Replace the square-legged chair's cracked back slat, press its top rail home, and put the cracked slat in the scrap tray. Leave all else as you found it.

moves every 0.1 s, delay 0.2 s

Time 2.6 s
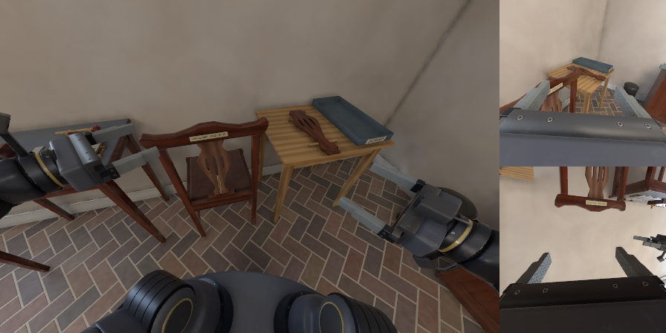C546 R555568305436508577424512436110e560557190 L444554324568511573573500432110e411566206

hold
R500499500 L500498501
R500494500e500494500 L500494500e500494500
R501486501e500485500 L500487500e500486499
R501480501e500479501 L501480500e500480500
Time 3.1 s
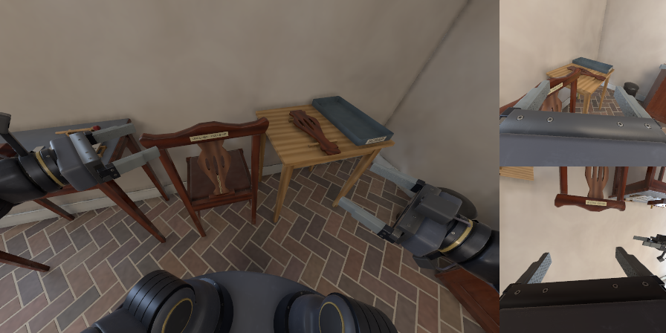C546 R555567305437508577424512436110e559556189 L444554324568511573573500432110e411565206

R500476501e500479500 L501475501e501478501
R500473500e500479500 L500473501e501477501
R501477500e500479500 L500478500e500479500
R500479500e500479500 L500479500e500479500
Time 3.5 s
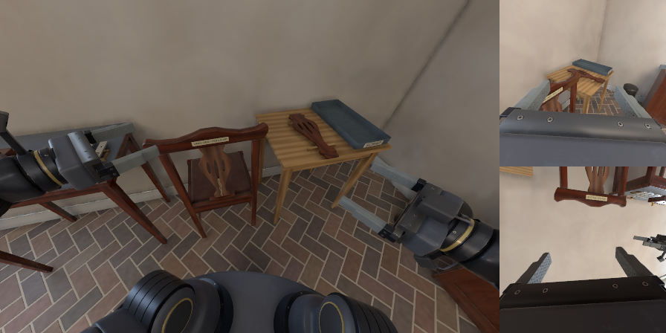C546 R555567305437508577424512436110e559557190 L444553324568511573573500432110e411565206

R500481501e500479500 L500480501e500480500
R500480501e500480500 L501480501e500480500
R500481500e500480500 L501481501e500481500
R500480500e500480500 L500480500e500480500
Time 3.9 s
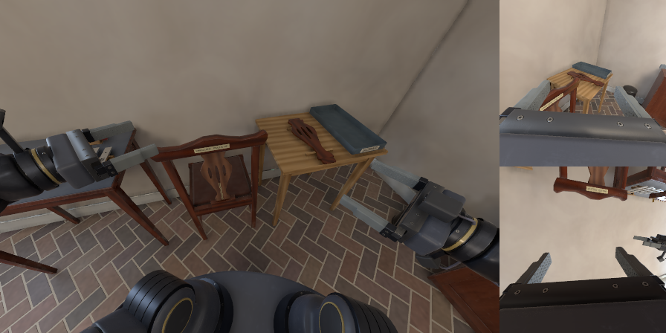C546 R555566305437508577424512436110e559556190 L444553324568511573573500432110e411564206

R501482501e501480500 L500481500e500481500
R501485501e501480500 L500485500e499482499
R500492500e501487500 L501492501e499489499
R500498500
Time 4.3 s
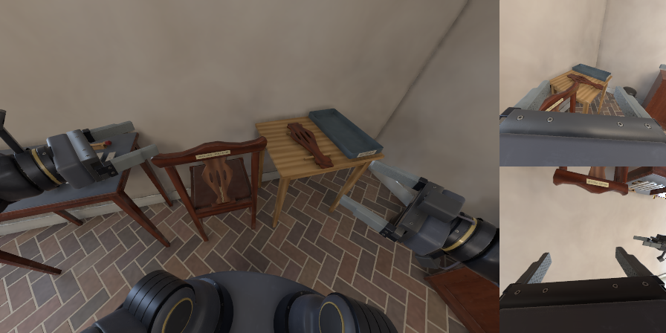C546 R555566305437508577424512436110e559556190 L444553324568511573573500432110e411565206

hold
hold
hold
R490503522503498488500 L506514520496504507465
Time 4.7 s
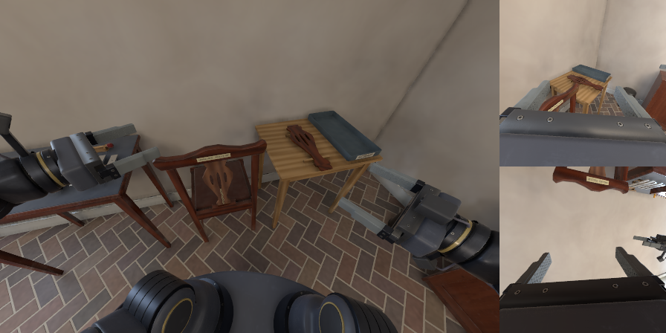C546 R555568305437508577424512436110e559557189 L444554324568511573573500432110e411566206

R479507542506495475500 L512529540492508514500
R473511550507494471500 L515536550490510516500
R472513545508494472500 L514534546490509516500
R471515541509493472500 L513533544491509516500
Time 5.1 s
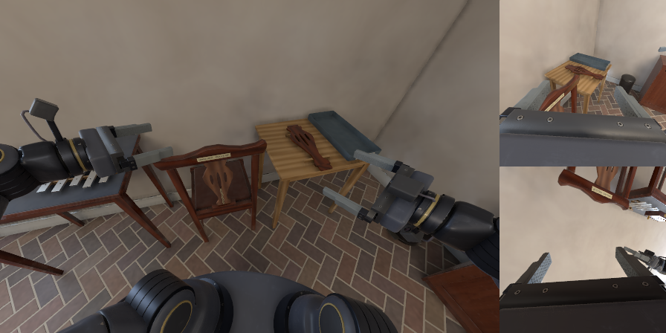C546 R548570317436519575433533434110e565552196 L447563335571526565567504426110e409558216

R471518540510492472500 L513533545491509516500
R472522538511493472500 L512533544491509516500
R473525538513494472500 L512533544491509516500
R474527536513494473500 L512532544491509516500
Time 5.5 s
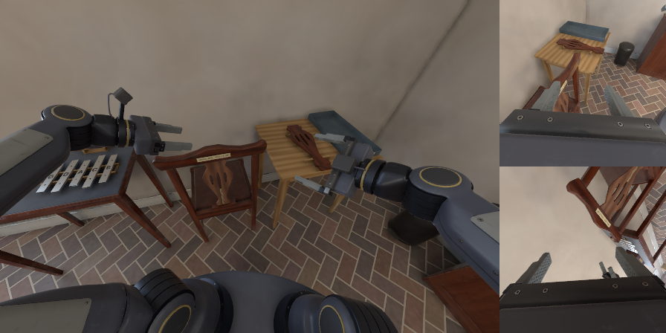C546 R535577335440535572462566435110e575543214 L453578355570552549554507416075e415542244

R475528535514494473500 L511533544491509516500
R474530534515495474500 L511533544491509516500
R473532532516495475500 L511532543491509516500
R471534529517495474500 L511532543490510516500
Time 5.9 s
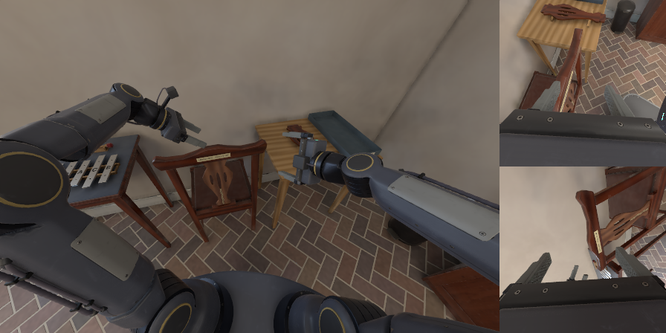C546 R524590351450543575499586449110e580538236 L457592374560574530539505408075e432536276

R470533526518495475500 L509530540491509515500e533532564
R468535523519495475500 L506519525495505509500e521523539
R467534519518496476500
R464533513519496476500 L499497498501500500500
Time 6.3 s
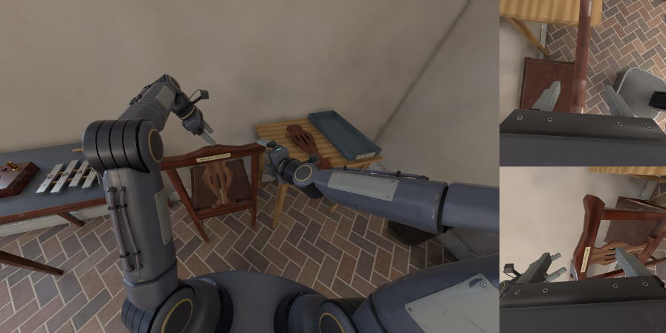C546 R509607365461539583540589477110e578539271 L462607393544589510525499403075e448549309

R465533512519496476500
R465534512518496475500
R465532510518497475500
R465530507518498476500
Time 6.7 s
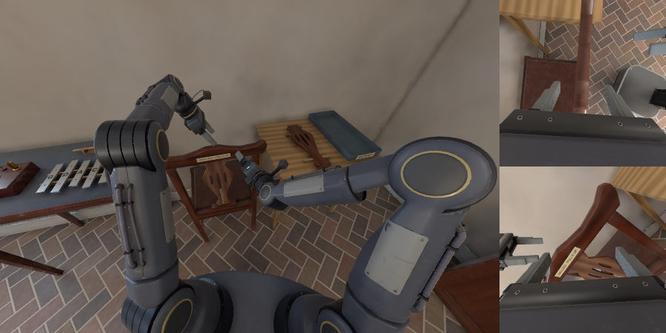C546 R493622371467528590571570504110e560547297 L462606393544589511525500403075e449549309

R463529506518499475500
R462527505517499475500
R462527504517499476500
R463528501518500476500
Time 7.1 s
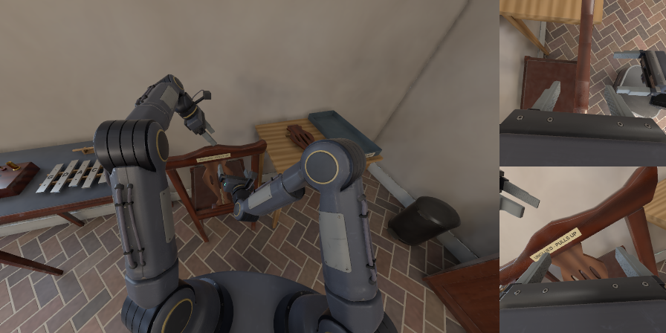C546 R479634374472515595590540520110e539557307 L462606393544589511525500403075e449549309

R465526498517501477500
R478515498510501486500
R495504499503500496500
hold
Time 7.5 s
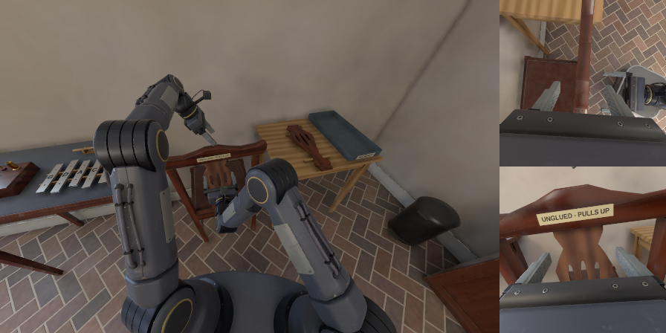C546 R463646375475500597597500525110e510575308 L462606393544589511525500403075e449549309

hold
hold
hold
R501498499 L501498498
hold
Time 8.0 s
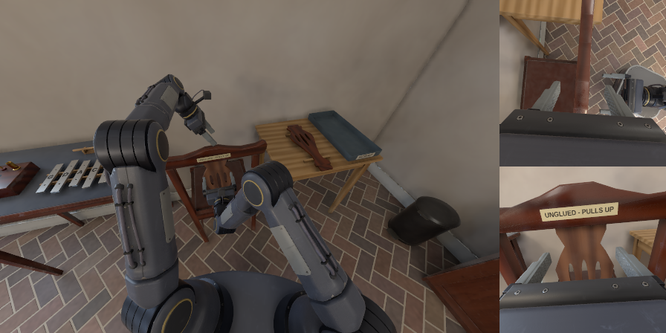C546 R463646375475499597597500525110e510575309 L462606393544589511525500403075e449549309

hold
hold
R495502517 L501521499
R490504535500499500500 L501542499500499500500
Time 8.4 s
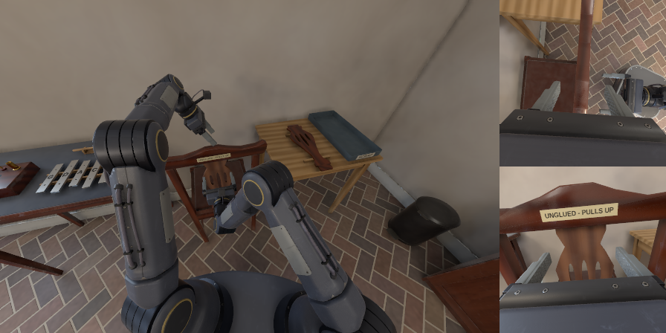C546 R463646375475500597597500525110e510575308 L462606393544589511525500403075e449548309

R491504537 L501544499
R493501528 L501533498
R494499523 L501527498
R495499521 L501524499
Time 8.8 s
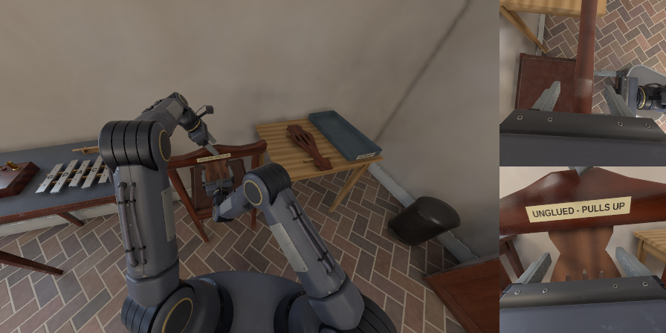C546 R459647388475500597597500525110e510580311 L462622393544589511526499403075e449550310

R498499513 L501514499
R500499504 L501504499
hold
R501499499500500500460 L501499499500500501460
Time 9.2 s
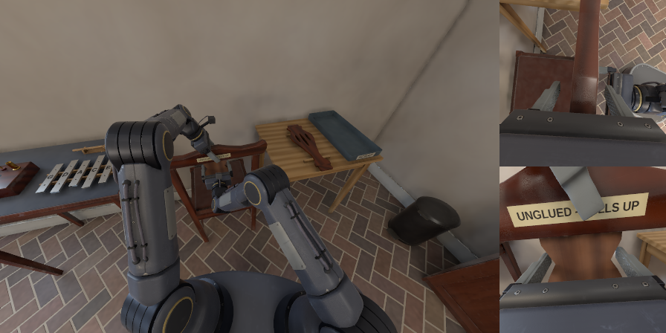C546 R457648395474500597597500526110e510584313 L462630393544589511526499403075e449552313

R501499499500500500460 L501499499500500501460
R501499499500500500460 L501499499500500500460
hold
R500499499500500500460 L501499498500500500460
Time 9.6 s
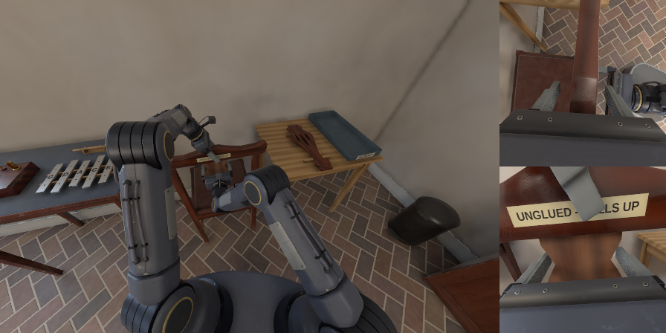C546 R457647396474500597597500526098e510583314 L462630393544589511526499403064e449552313

R501499499500500500490 L501499498501500500460
R501499498500500500490 L501499499501500500465
R501499499500500500490 L501499499500500500500
hold
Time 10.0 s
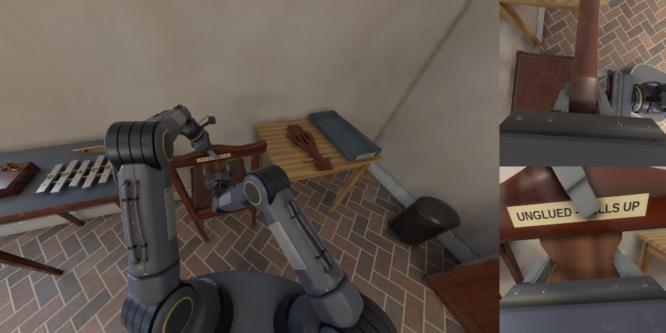C546 R457647395474500597597500526094e510583313 L462630393544589512526500403032e449551312

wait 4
L501491499
L501483499
L501475499
L499473498
L493462495
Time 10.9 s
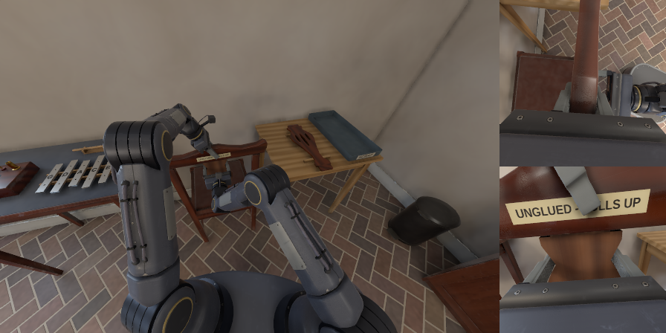C546 R457647395474500597597500526094e511583313 L462628392544589512526500403032e449551311

L486449490
L478447484
R501497498 L470452479
R500489499 L462463475
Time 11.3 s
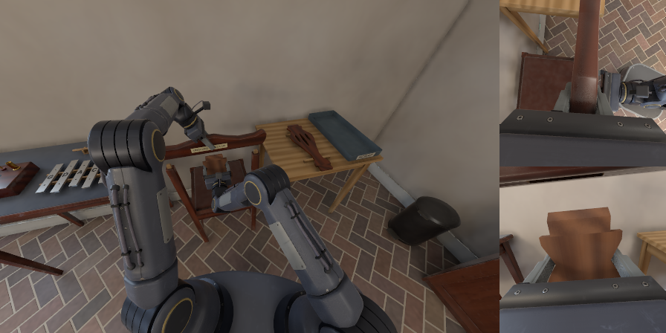C546 R457648395474500597597500526094e510583313 L459612390544589512526500403032e447547307

R500479499 L456473471
R501471499 L454481468e485493482
R502467499500501500500 L452485467
R508465497498505500500 L452486467
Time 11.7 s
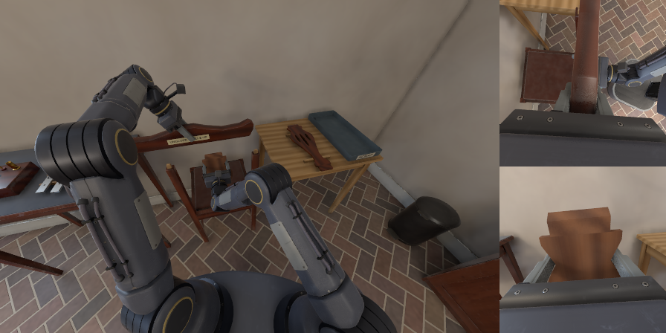C546 R457643395474500597597500526094e511580312 L443596380544589512526500403032e440543298

R516466495495510500500 L451486467
R526470493491518500500 L452486468
R535474492488523500500 L452487468
R538480489486525501500 L452487468
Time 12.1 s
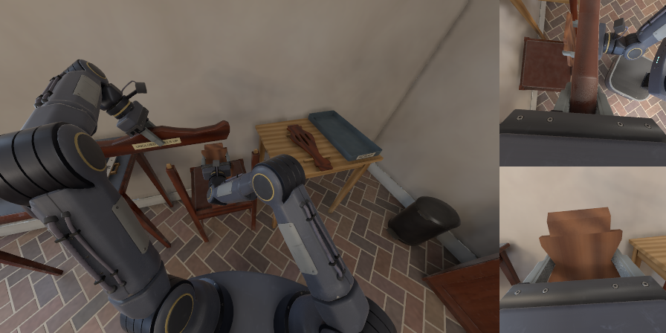C546 R462628394485507599599500515094e517565305 L419589364544589512526500403032e431540289

R539485488485526502500 L454487469
R534489489487522503500 L460488473
R529491490490519504500 L465490476
R529493490491519504500 L470491479e485507503
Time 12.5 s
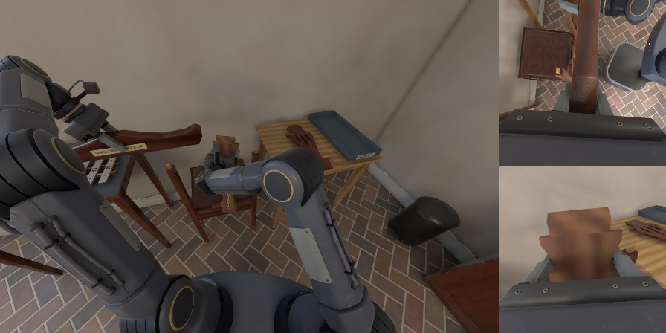C546 R478620390521529593598500478094e521558301 L398584351544589512526500403032e425542288

R532492487489521505500 L482494487e488505500
R537491485487524507500
R540491484486526510500 L502497499
R539492484488525511500
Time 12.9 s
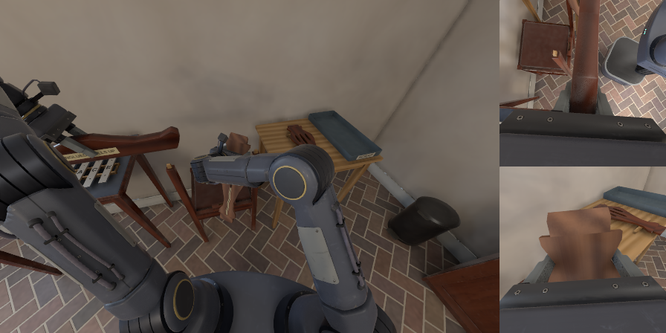C546 R489617386541543581589500455094e524556301 L387582344544589512526500403032e421544288

R538493483489525512500
R537494483489526513500
R536494484490525514500
R535495485492525515500
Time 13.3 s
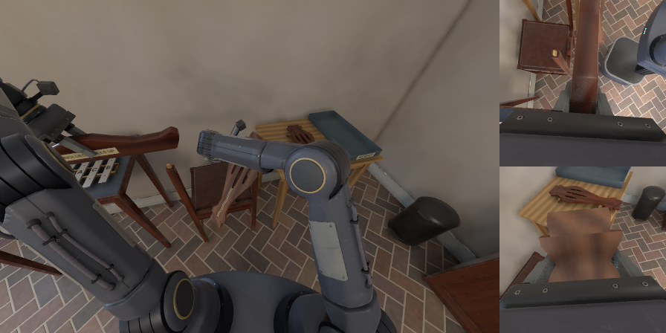C546 R507614378558567547562501422094e534555303 L387582344544589512526500403032e421544288

R534496486494525515500
R532498487494525516500
R530500488496525516500
R529501490498524516500
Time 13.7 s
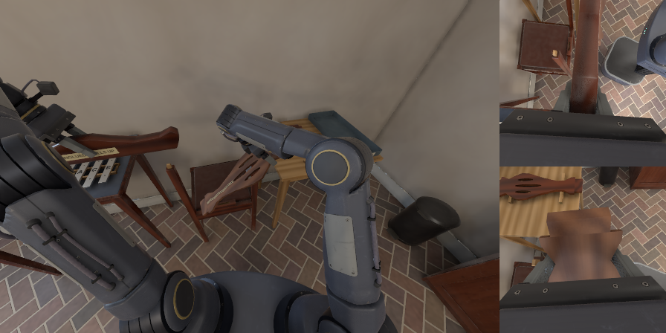C546 R520612373554582520533501406094e542554304 L387582344544589512526500403032e421544288

R528503492500524517500
R526504495501525517500
R524507497502525517500
R523510500504524516500
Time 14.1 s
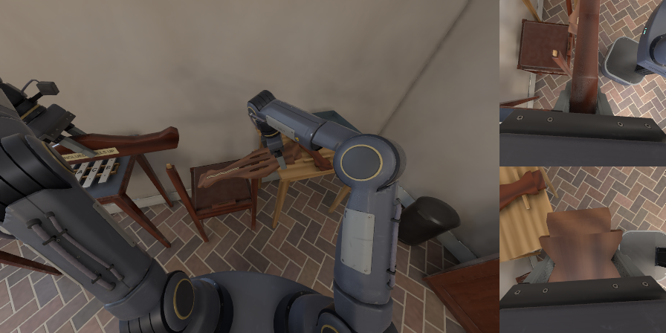C546 R534614369533594498490501400094e559553304 L387582344544589512526500403032e421544288

R521512502505524515500
R520515505506525514500
R519518508508525512500e530505494
R518522510509526512500e532507494
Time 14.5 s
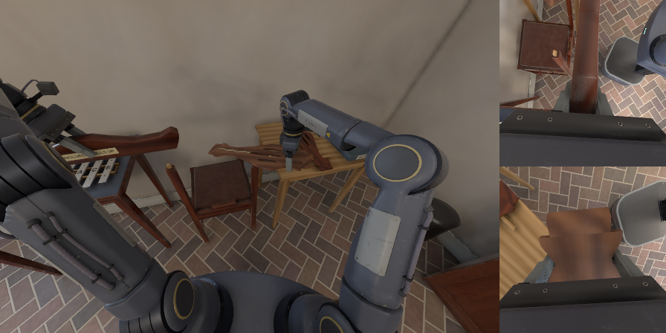C546 R543618370511599495457500410094e568552301 L387582344544589512526500403032e420544288

R516525512510526510500e527507495
R515529514510527509500e522507498
R513533516510526507500
R513537517510526505500
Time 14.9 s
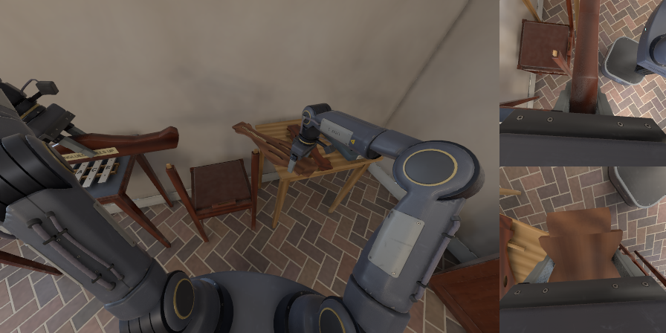C546 R550628374495600507425501434094e580554298 L387582344544589512526500403032e420544288

R511538516508524504500
R508534514506521502500
R505524510505514501500
R503514505504508500500
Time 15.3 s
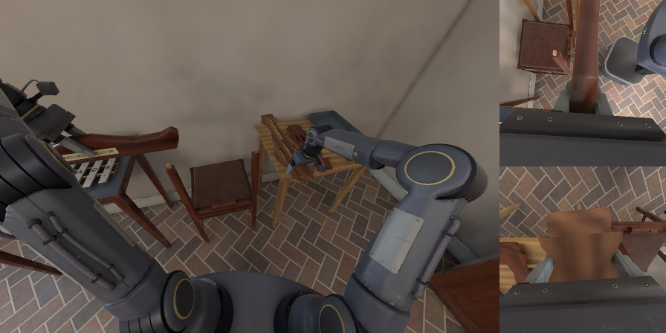C546 R555644382493597522405500469094e583557300 L387582344544589512526500403032e420544288

R502506501
hold
hold
R501498500502500501500
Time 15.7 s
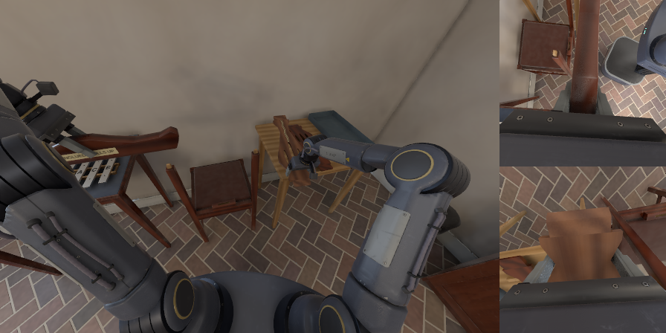C546 R557653385496596526401500484094e582559304 L387582344544589512526500403032e420544288

hold
hold
hold
hold
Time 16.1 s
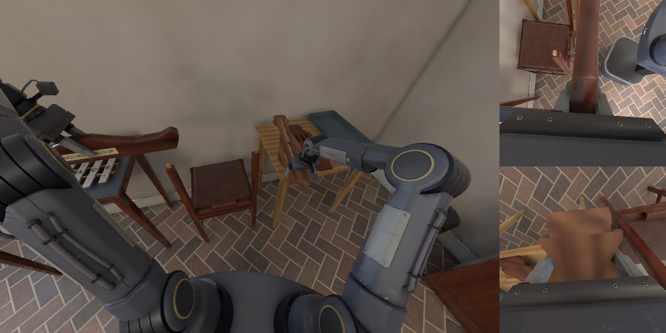C546 R557653385495596527401500484094e582559303 L387582344544589512526500403032e420544288

hold
L501498499
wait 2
L501498498
hold
R500503501500500500500
R500512503497500499500
R500524506493499498500
R499533509490498498500
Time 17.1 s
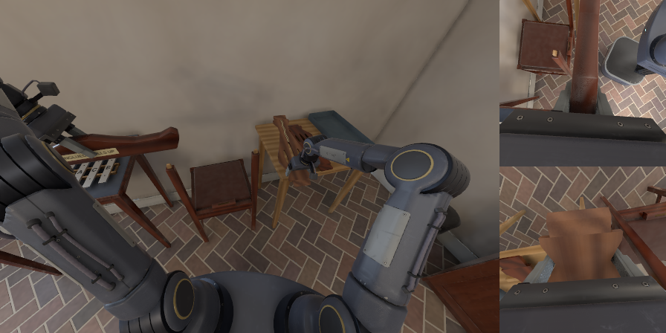C546 R557654386496597525401500484094e581561306 L387582344544589512526500403032e420544288

R498538509490498498500e495540532
R499535507492498499500
R501526504496499500500
R501517501
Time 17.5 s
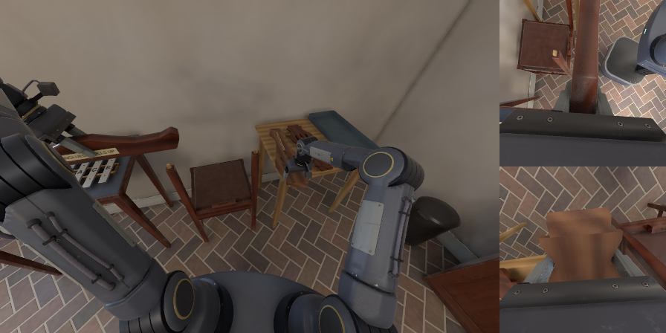C546 R556667389499599510402500482094e579573316 L387582344544589512526500403032e420544287

R500508500
R500502500
R501500500501500500500
hold
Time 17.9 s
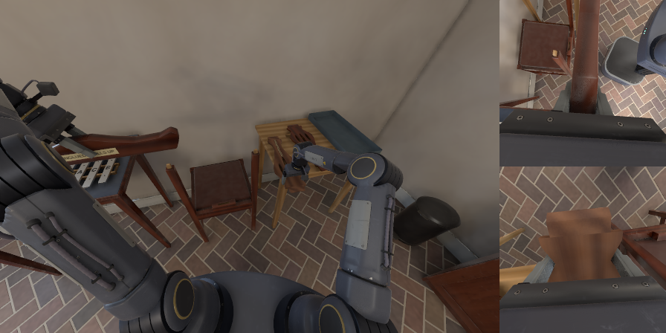C546 R556676390499600505402500481094e578581321 L387582344544589512526500403032e420544287

hold
R500498499500500500516
hold
hold
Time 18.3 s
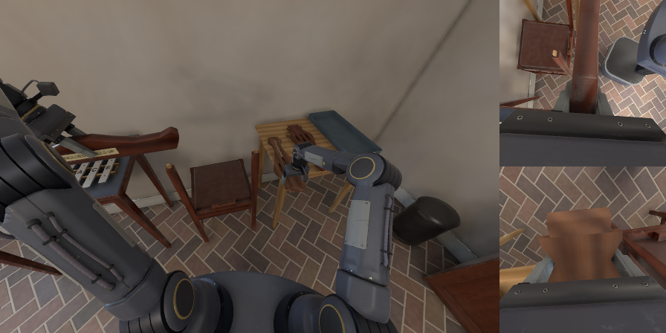C546 R556677390499600505402500481094e578581321 L387582344544589512526500403032e420544287

hold
R501499499
hold
R502487499500499500500
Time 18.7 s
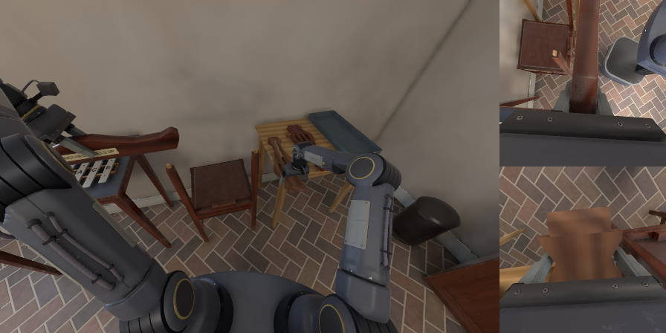C546 R556676390499600505402500481110e578581321 L387582344544589512526500403032e420544288

R503465499500498499500
R511453499502489496500
R525459497505475492500
R536469497507465489500
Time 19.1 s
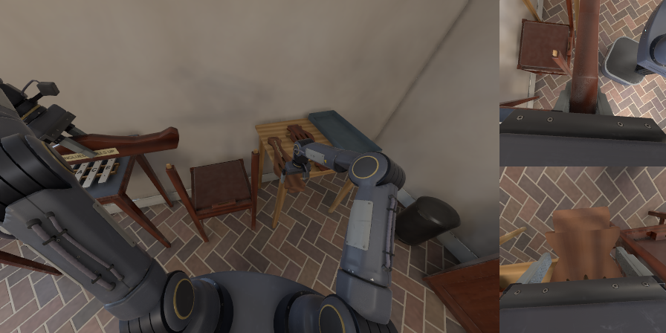C546 R556669390500600505402501480110e578577319 L387582344544589512526500403032e420544287

R539474498508461487500
R540476498509459486500
R540476498509458486500
R539476498508459486500
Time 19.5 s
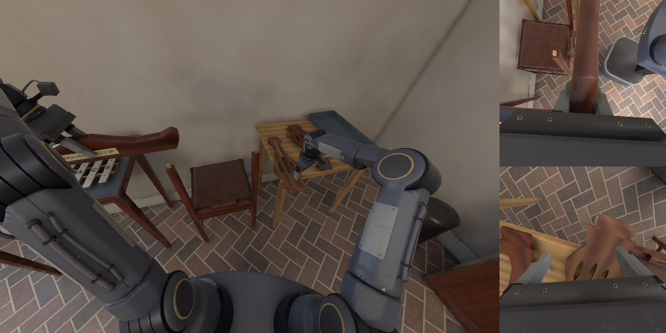C546 R572653390511597520430522432110e588565306 L387582344544589512526500403032e420544288

R538476498508459486500e522488469
R529482499507468489500
R514491499503484494500
R503498499
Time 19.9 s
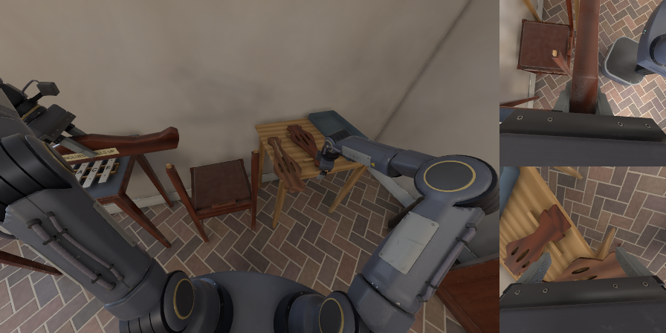C546 R586644389513592538480540411110e595561296 L387582344544589512526500403032e420544288

hold
hold
hold
hold
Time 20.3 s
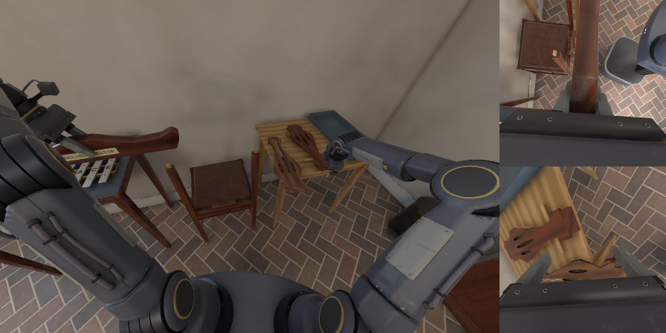C546 R590642389512590542495543410110e598560293 L387582344544589512526500403032e420544288

R500500498
hold
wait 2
B501498502
B505493509
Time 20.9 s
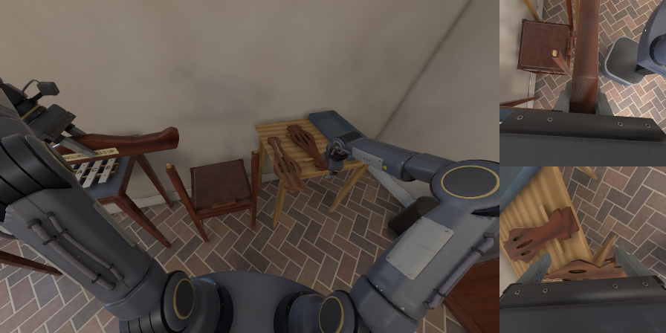C546 R590642389512590542494543410110e598560293 L387582344544589512526500403032e420544288

B512485518
B519477527
B524470535
B529465542
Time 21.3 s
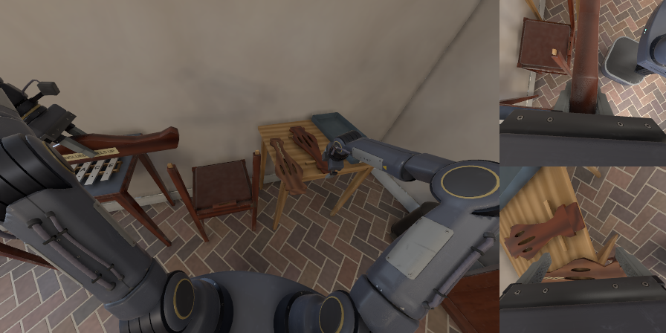C546 R590642390512590542495543410110e598560293 L387582344544589512526500403032e421544288

B533460549
B537456555
B540453559
B543450562
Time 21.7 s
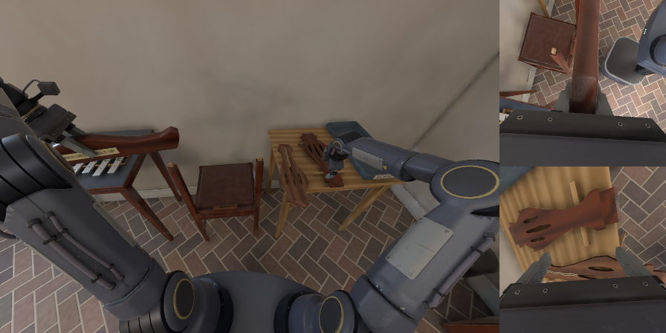C546 R590642389512590542494543410110e596560290 L387582344544589512526500403032e419544288

B543449562
B543449563
B542451562
B539454557
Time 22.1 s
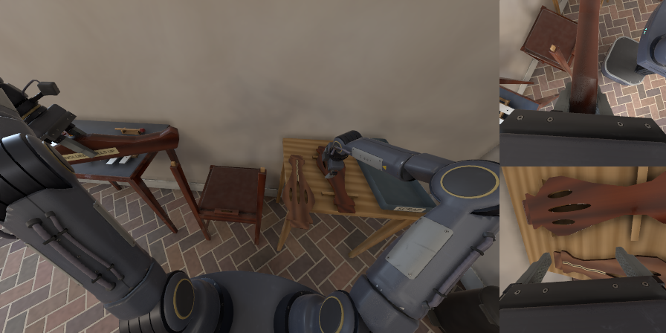C546 R590642389512590542494543410110e597560293 L387582344544589512526500403032e420544288

B537456554
B532461548
B528466541
B522473533
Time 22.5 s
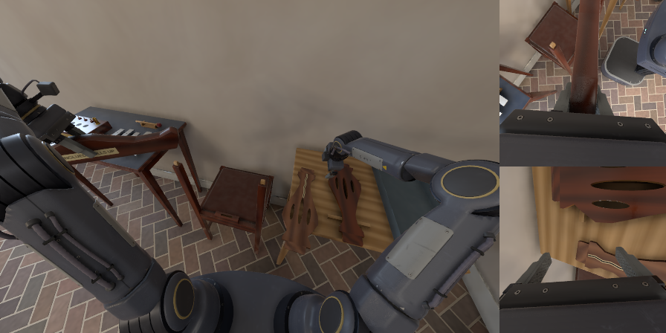C546 R590642389512590542494543410110e596560290 L387582344544589512526500403032e418544288

B517479526
B510486517
B505494507
hold
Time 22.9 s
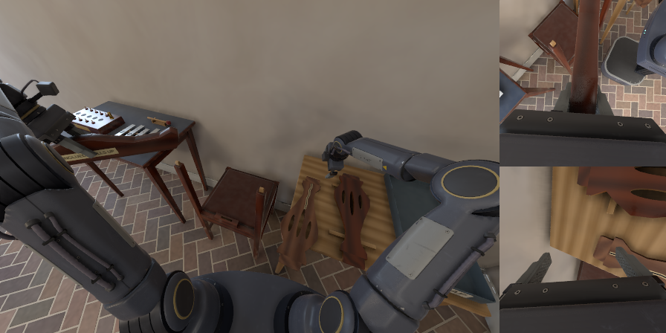C546 R590642389512590542494543410110e597560292 L387582344544589512526500403032e420544287

hold
hold
hold
R518506493495483495500
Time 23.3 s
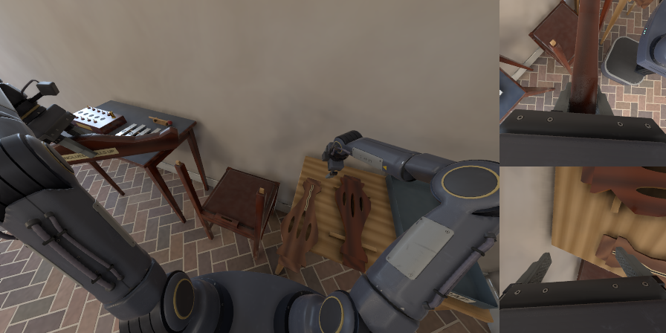C546 R590642389512590542494543410110e598560293 L387582344544589512526500403032e420544288

R535511486489467491500
R543514483487461490500
R540514484488460489500
R541514483488459489500
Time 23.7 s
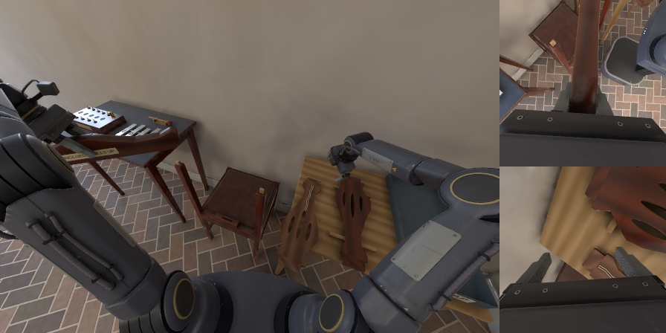C546 R599645386508593535526532409110e603564291 L387582344544589512526500403032e420544288

R541513484488461489500
R542513484488461489500
R538512485488463490500
R524507490493477493500
